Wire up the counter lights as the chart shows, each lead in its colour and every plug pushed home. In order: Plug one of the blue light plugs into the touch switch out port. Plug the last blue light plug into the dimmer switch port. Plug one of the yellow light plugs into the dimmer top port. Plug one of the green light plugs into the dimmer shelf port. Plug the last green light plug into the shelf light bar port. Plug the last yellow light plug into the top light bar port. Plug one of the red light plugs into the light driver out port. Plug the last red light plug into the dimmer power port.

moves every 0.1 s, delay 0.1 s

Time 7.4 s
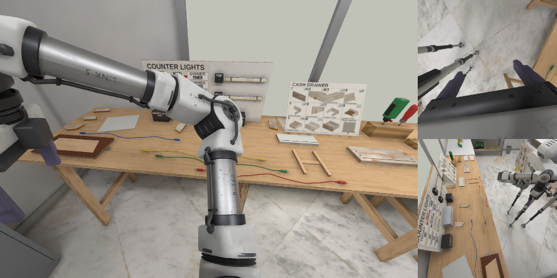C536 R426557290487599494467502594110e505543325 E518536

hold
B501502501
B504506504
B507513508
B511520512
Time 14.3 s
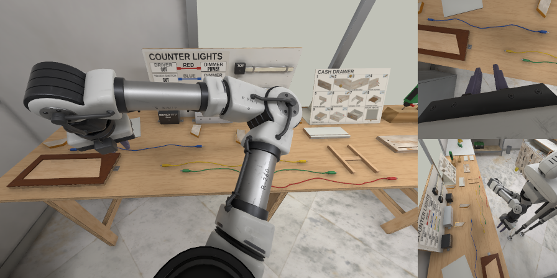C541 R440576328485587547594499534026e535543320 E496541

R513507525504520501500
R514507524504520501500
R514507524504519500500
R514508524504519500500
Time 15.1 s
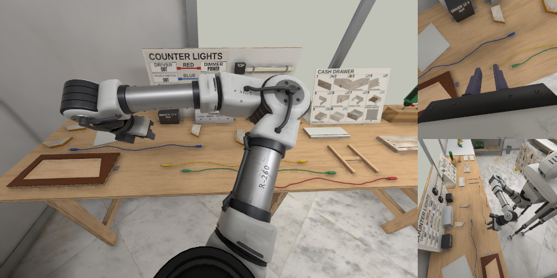C541 R451583348515581557597500476026e533537317 E496541

R512516519504519499500
R512516518504519499500
R512516517503520498500
R512516517503520498500
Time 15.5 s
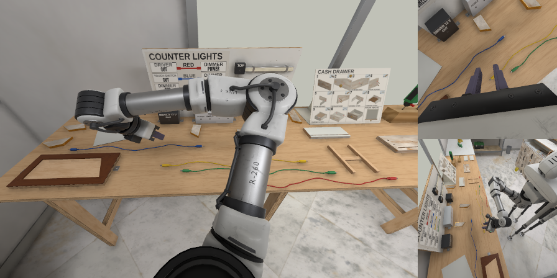C541 R457590356532578554586500449026e527537320 E496541

R512517517503520498500
R513517517503519497500
R512517517503519497500
R512517516502520497500
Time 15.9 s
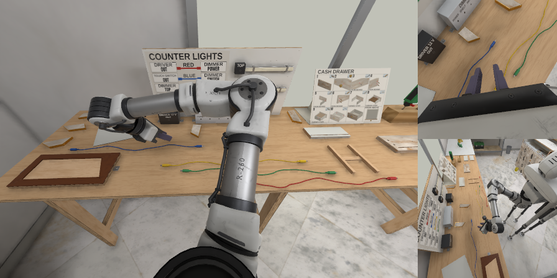C541 R462597363550574546568500427026e521540323 E496541

R512516516502520497500
R511516516502520497500
R511517516502519497500
R511517515502519496500
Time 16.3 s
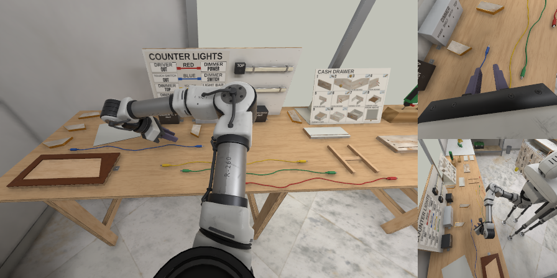C541 R467605371566569529541499409026e514545327 E496541

R511516515501519496500e482512508
R510516515501519497500e480507506
R510515513501518497500e480505504
R508513512501515497500e482505503
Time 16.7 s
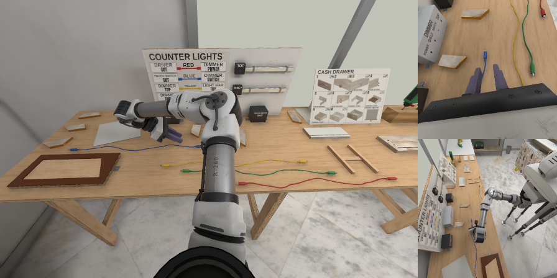C541 R471611376574566512517499401026e506549330 E496541

R506510509501511498500e487504502
R504506506501508499500e490503502
R502503503500504499500
R501501501
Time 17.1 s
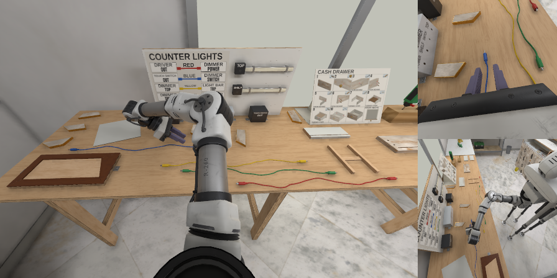C541 R473614379577564503504500400026e501551331 E496541

hold
hold
R507505501500500500494
R516510503
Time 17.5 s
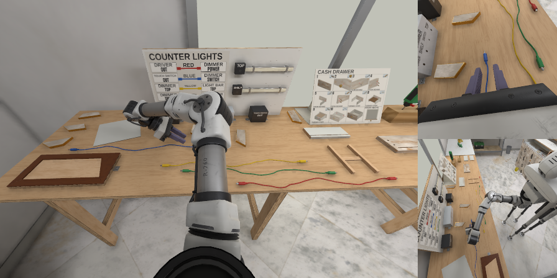C541 R475615379577564503505500400026e502551331 E496541

R527516504
R532519505
R529520504
R521519503501499500500
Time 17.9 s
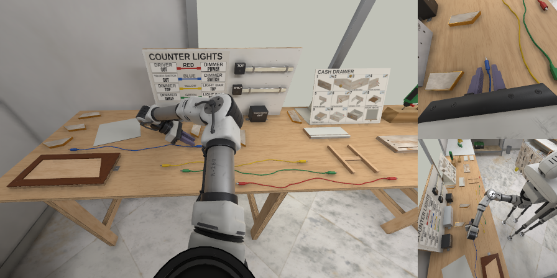C541 R487623381577564503505500400020e510553331 E496541

R512514501
R506509501
R502505500
hold
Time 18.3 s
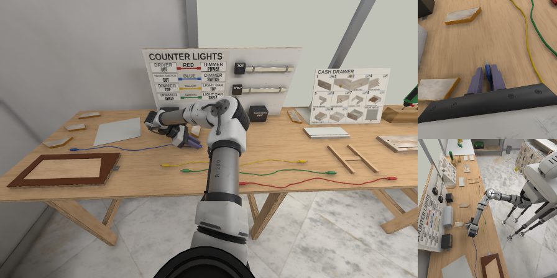C541 R489626381577564505505501400020e513555331 E496541

hold
R500501500500500501480
hold
hold
hold
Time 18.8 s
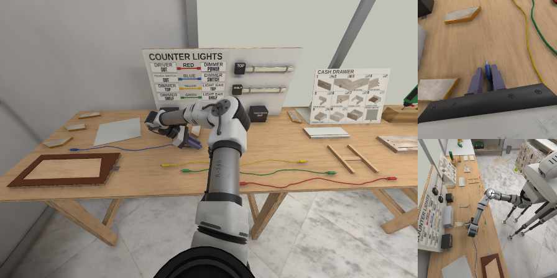C541 R489626381577564504505500400012e513554331 E496541

R500501501500500500500
hold
hold
hold
R502492500500499500500
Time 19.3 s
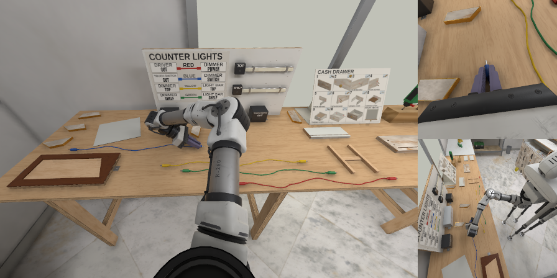C541 R489626381577564504505500400010e513555331 E496541

R505483499500497500500
R511471497500492500500
R518465495500488500500
R528465492500485500500
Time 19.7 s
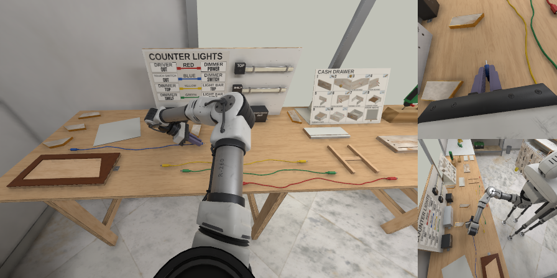C541 R493618380576564511513500401010e519545326 E496541

R536470490500482500500e550476471
R542473488500480500500e564492468
R544475487500480500500e568502463
R545476486500481499500e565504457
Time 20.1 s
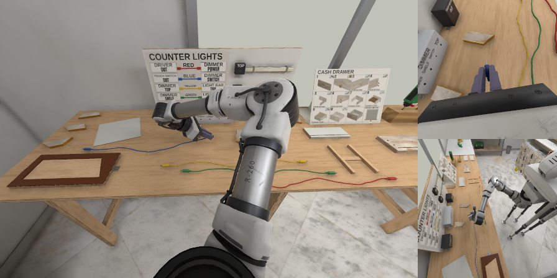C541 R508606376570564530540500408010e544539312 E496541

R544476486500481499500e564512452
R544475487501480499500e561514444
R545476486501480500500e557518437
R544476486500480500500e550520432
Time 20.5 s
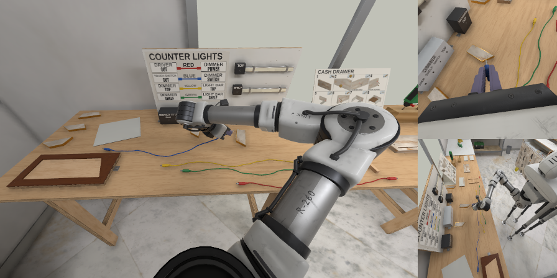C541 R529594369557564552567500426010e570544289 E496541

R544476486500480499500e542519427
R543478488501480499500e532518426
R541482491501481500500
R538493502500482500500
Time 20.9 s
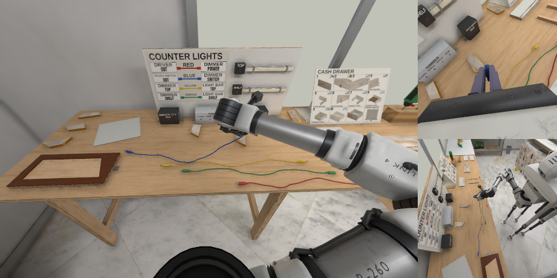C541 R544585365542564565584500445010e585553260 E496541

R534504515500483500500
R530517528500485500500
R526526537501486500500
R524531542501486499500
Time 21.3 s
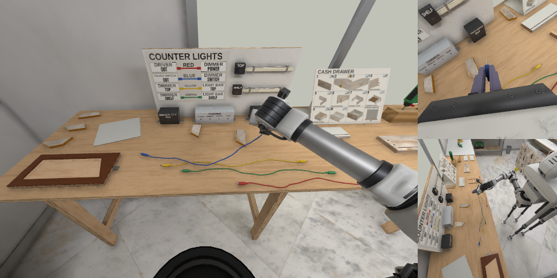C541 R558589372525564572594501466010e588565253 E496541

R523532543500487499500
R523532542500487500500e500522520
R523532543500487500500e498520523
R521533543501487500500e496521528
